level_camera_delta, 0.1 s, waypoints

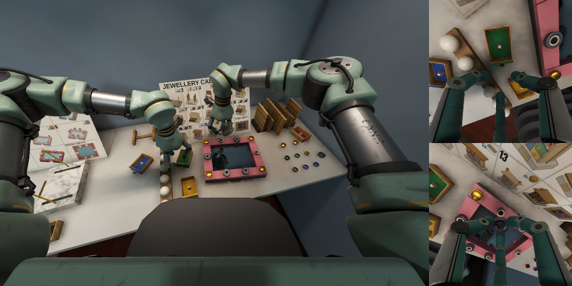R 31 463 455, 0 100 -1, 97 0 26, 27, tips 0 -21 146, 19 11 146, -19 11 146. L -151 476 321, 1 100 0, 97 -1 26, 44, tips 0 30 146, 26 -15 147, -26 -15 147. Base. Head 0 50. Camera 1378, 0 77 64, 100 0 0

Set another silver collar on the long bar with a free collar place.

R500507500501500500485t500506498i493496497m508497497 L501500500500499500501t500500500i500500500m500500500 B500500500 E499500
